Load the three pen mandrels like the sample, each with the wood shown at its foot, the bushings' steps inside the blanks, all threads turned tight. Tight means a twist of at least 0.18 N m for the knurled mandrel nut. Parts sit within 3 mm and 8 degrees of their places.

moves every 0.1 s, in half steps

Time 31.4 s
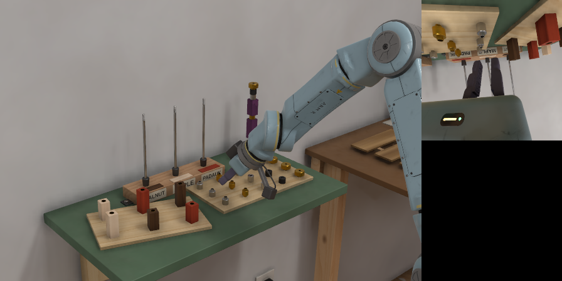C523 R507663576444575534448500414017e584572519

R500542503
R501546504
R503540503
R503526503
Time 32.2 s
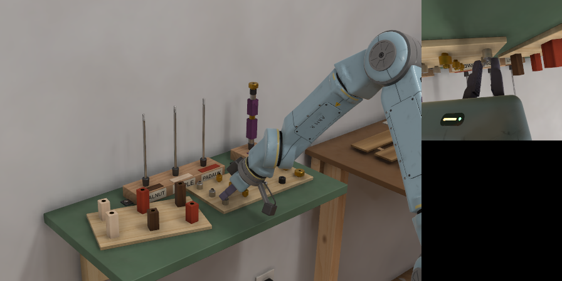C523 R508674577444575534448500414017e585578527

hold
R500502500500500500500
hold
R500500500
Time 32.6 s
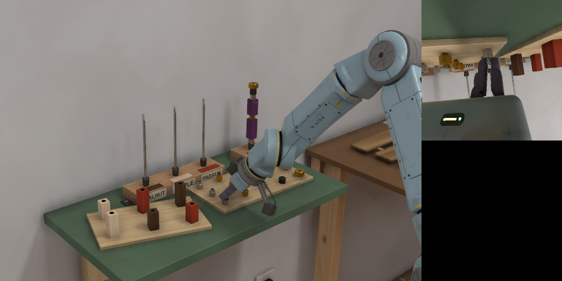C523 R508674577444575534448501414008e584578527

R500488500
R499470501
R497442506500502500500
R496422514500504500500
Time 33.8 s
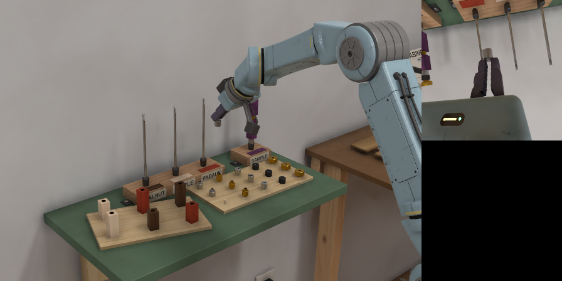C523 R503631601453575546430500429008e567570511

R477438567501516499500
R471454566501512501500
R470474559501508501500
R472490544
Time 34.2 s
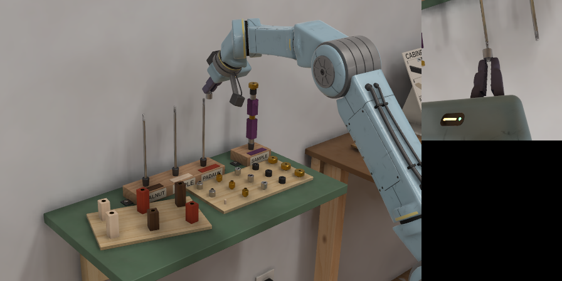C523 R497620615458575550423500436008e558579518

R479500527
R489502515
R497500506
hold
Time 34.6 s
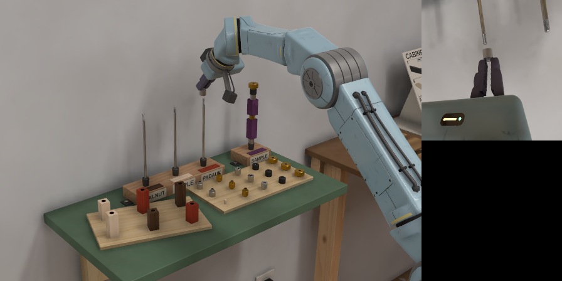C523 R494620619458575551423501436008e555585522

hold
hold
R501502499
R504508499
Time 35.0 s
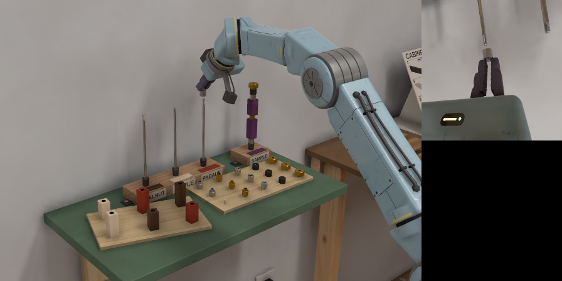C523 R494621619458575551423501436008e555585521

R504510499
R500510500
R500514500
R500516500
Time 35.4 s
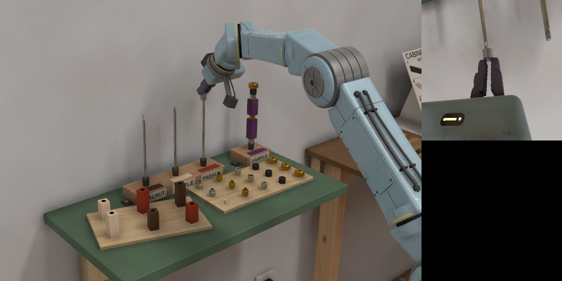C523 R495624619458575551423501436008e555584521

hold
hold
hold
R500516500
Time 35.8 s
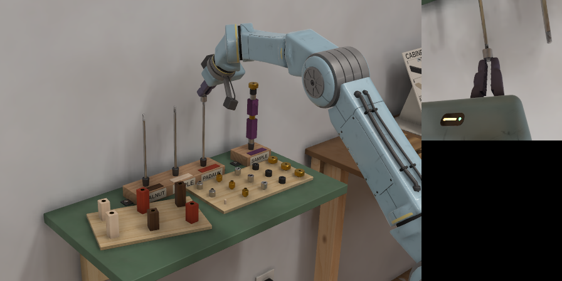C523 R495625619458575551423501436008e555584521

R499532501
R499546501
R499556499
R499564499
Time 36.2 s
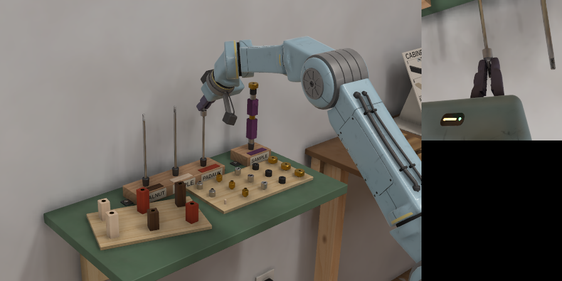C523 R494635619458575551423501436008e555585522

R500568500500502500500
R500568500
R500570500
R500572500
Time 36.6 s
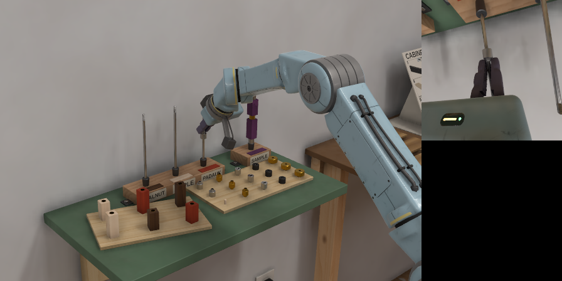C523 R494651619458575551423500436008e554588525

R500568500
R500564500
R500554500
R500542497
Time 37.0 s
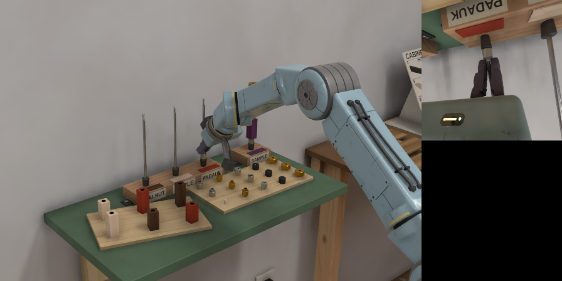C523 R494663619458575552423501436008e554593528

R499526499
R499526499
hold
hold
R500514500497500500500
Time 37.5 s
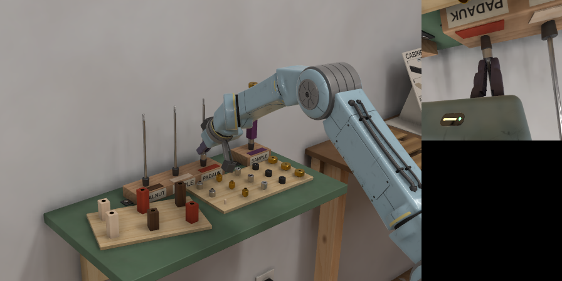C523 R494663619458574553423501436008e554593529

R500502500499500501510
R500500500
hold
hold
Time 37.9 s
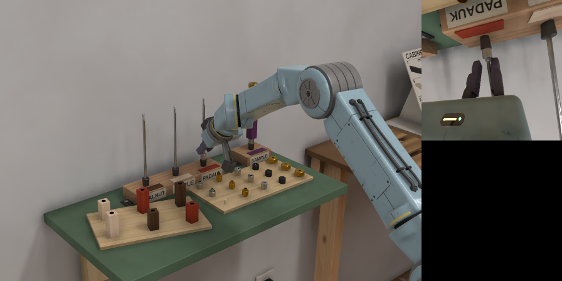C523 R494663619457573553423500436018e555593529

hold
R502498496
R502492490
R509480481
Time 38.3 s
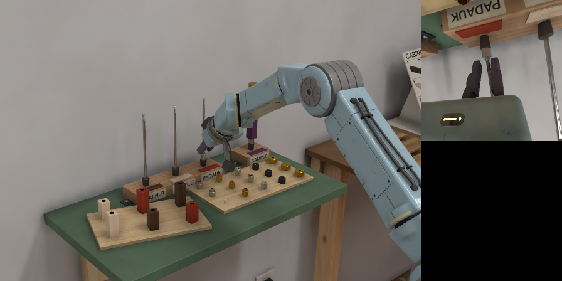C523 R495662618457574552423500436018e555592528

R520470471
R528466453500494500500
R529470436499488499500
R519492426499480499500
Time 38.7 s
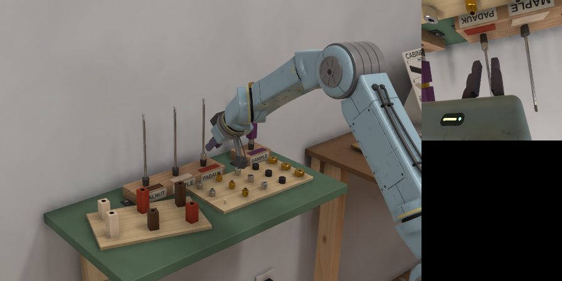C523 R500656606454574550427501432018e562581522

R503516422499472499500
R497530422499468499500
R497526425499470499500
R497520443499478499500
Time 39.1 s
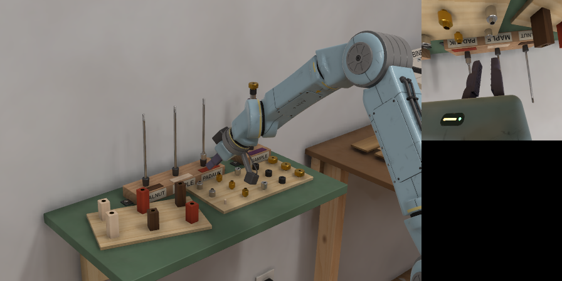C523 R500661590446575538443501418018e574577523

R498514464499484499500
R498508480
R500504492499496501500
hold
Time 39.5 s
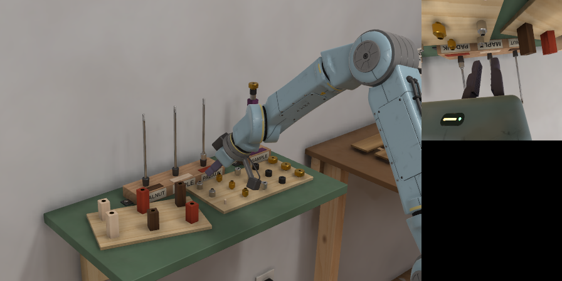C523 R500663586444575535448500415018e577577524

R501502501500500500500
hold
hold
R500520500
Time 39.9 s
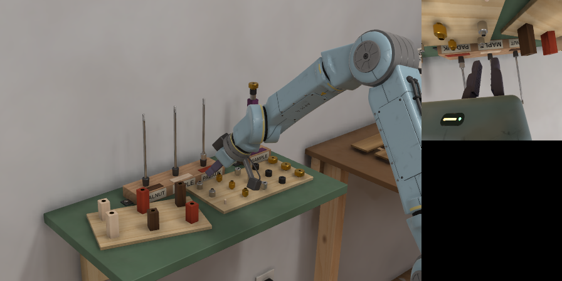C523 R500663586444575535448501415018e577577524

R499542499
R499550499
R500542500
R503526503
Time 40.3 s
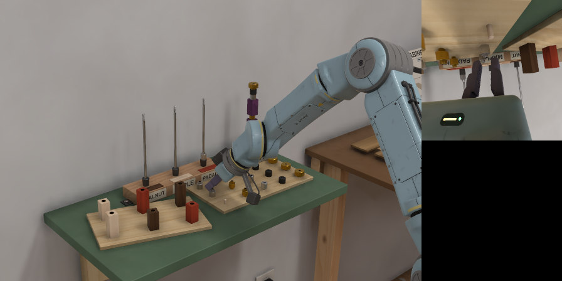C523 R500673586444575535448501415018e576582528

R503512506
R503504503
hold
R500500500
R500500500500500500490
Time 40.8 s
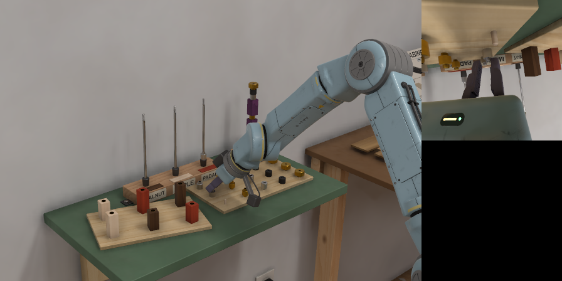C523 R500674587444575535448501415018e577583530

hold
hold
hold
R500498500
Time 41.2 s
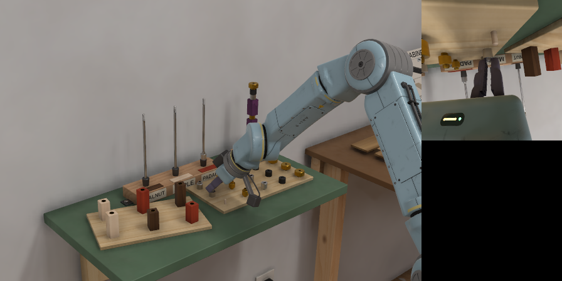C523 R500674587444575535448501415008e577583530

R500486500
R499470501
R499448501
R494432503500504500500
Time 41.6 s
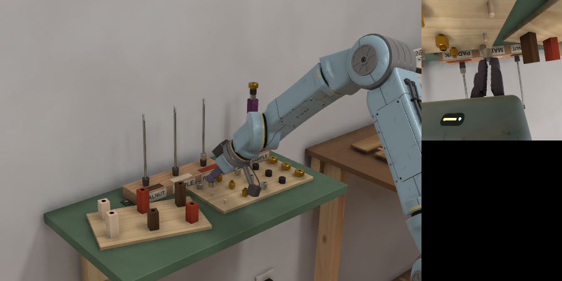C523 R500665587444575535448501415008e577579526

R485420508500508500500
R475416514500512500500
R471416518500516500500
R469416520500518500500
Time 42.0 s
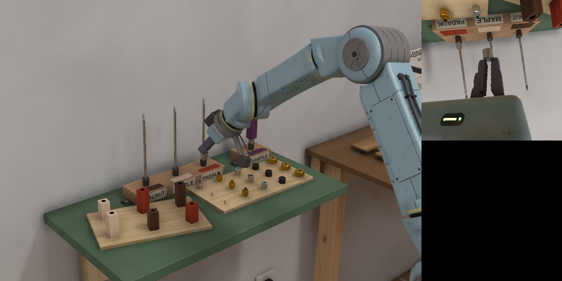C523 R494647590448575541439500421008e570572516

R468414521500520500500
R468416521500520500500
R466418520500518500500
R465418524501518499500
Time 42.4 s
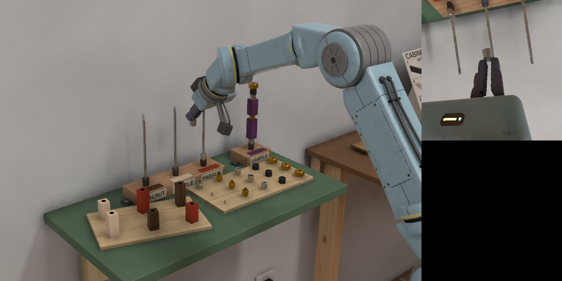C523 R487628595454575547428500430008e559571507

R459434535501516499500
R452454543500512500500
R460478542500508500500
R473496530
